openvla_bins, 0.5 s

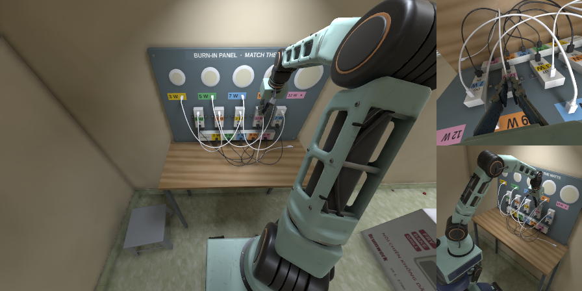R 226 -175 743, -1 39 92, -100 1 -2, 11. Base. Camera 683, 0 -69 -72

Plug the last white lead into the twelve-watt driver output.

128 124 131 128 128 128 0 128 128 128
